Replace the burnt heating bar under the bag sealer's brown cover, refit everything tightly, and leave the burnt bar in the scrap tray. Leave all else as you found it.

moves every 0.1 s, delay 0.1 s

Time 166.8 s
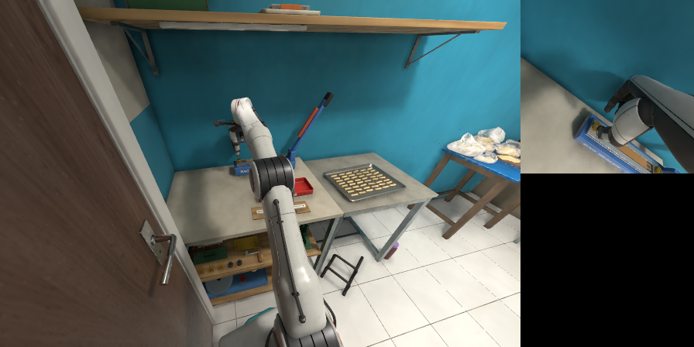C536 R464614468500600500472500596022t521536677i522597678m509562605r486557594l469555585e503563338

hold
hold
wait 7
R501499498
hold
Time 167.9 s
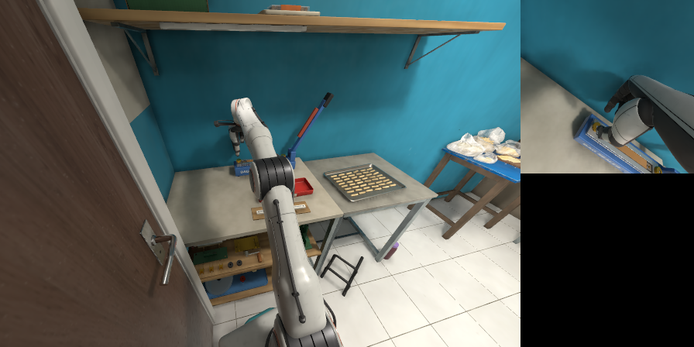C536 R464614468500600500472500596022t521536677i522597678m509562605r486557594l469555585e503563338

hold
hold
R505506497
R511513496
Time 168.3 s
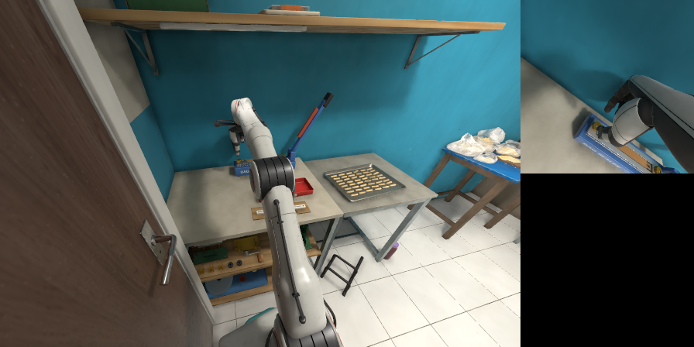C536 R464614468500600500472500596022t521536677i522597678m509562605r486557594l469555585e503562337

R515519496
R516521496
R514518496
R510512497
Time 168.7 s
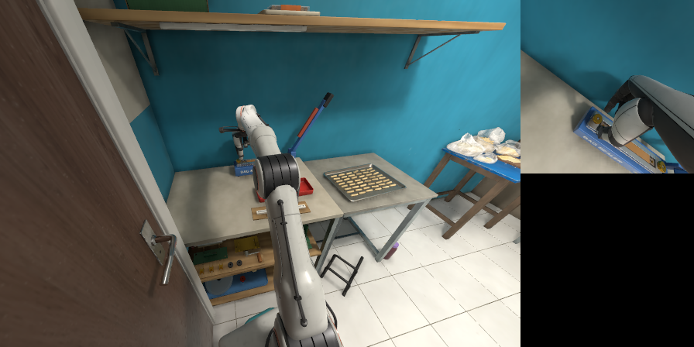C536 R470622466500600500472500596022t521536677i522597678m509562605r486557594l469555585e506559334

R505505498
R502502498
hold
hold
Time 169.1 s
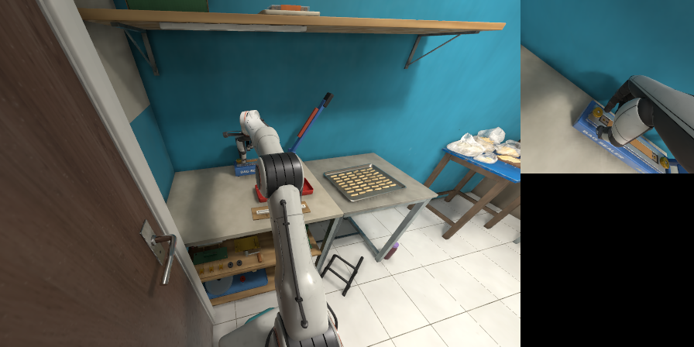C536 R472625465500600500472500596022t521536677i522597678m509562605r486557594l469555585e507557333

hold
R500501499
R500503499
R500504500
R501504500
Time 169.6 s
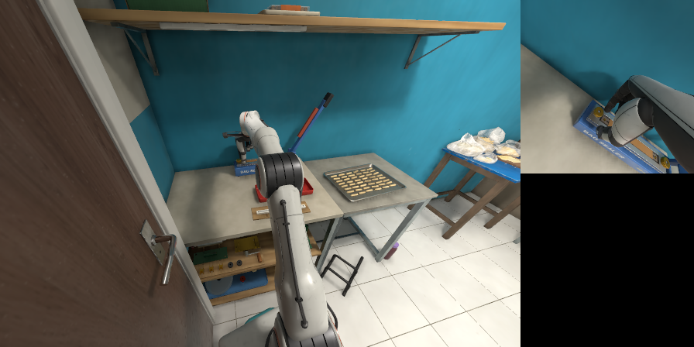C536 R472626465500600500472500596022t521536677i522597678m509562605r486557594l469555585e507557333

R501505499
R501505499
R500504499
R500499499
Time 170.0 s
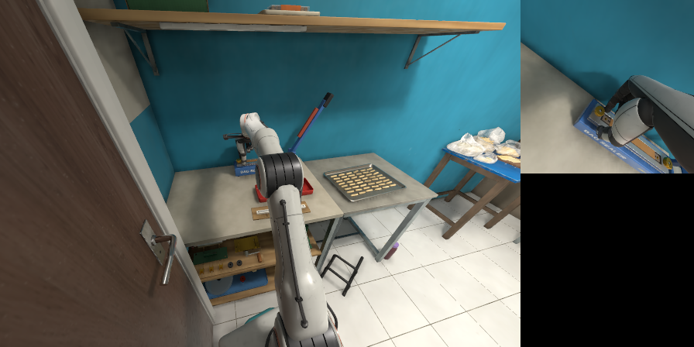C536 R472628466500600501472499596022t521536677i522597678m509562605r486557594l469555585e507558334

hold
hold
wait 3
R500498499i499501500
R501496498
